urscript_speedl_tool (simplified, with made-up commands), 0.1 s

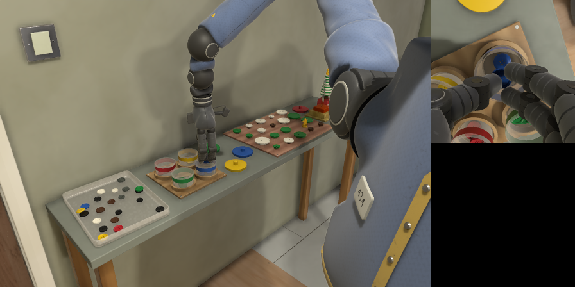R -51 533 1001, 0 100 0, 24 0 -97, 0, tips 0 -13 177, 15 10 179, -15 8 178. Base. Camera 612, -1 44 90, 100 3 0

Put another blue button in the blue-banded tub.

speedl(in_tool([0.005, -0.009, 0.012, 0.00, 0.00, 0.00]), a=5)
rq_move(255)
set_thumb([0.000, -0.033, 0.004])
set_index([0.000, 0.026, 0.005])
set_middle([0.000, 0.026, 0.001])
set_base([0.000, 0.000, 0.00])
